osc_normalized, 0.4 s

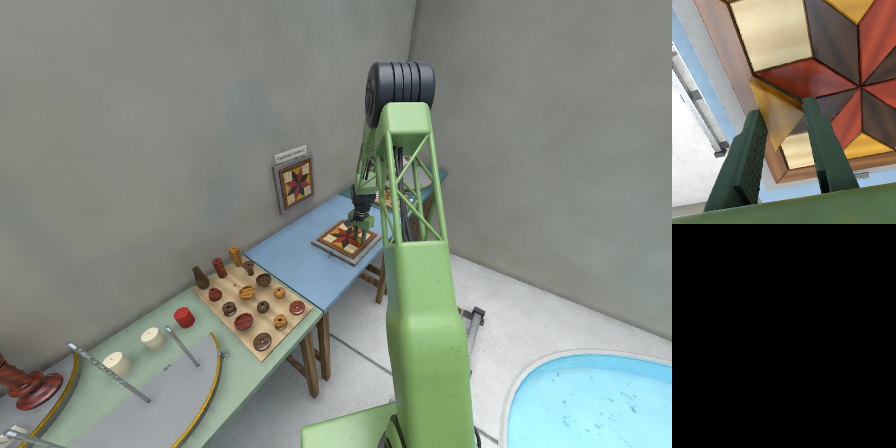R 802 -104 45, 0 0 -100, 76 65 0, 33. Base. Head -12 36. Camera 26 176 721, 79 -17 -58, -21 -98 0

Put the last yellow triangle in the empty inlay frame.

[0.005, -0.001, -0.023, 0.000, 0.000, 0.000, 0.55, 0.000, 0.000, 0.000, 0.000, 0.000]
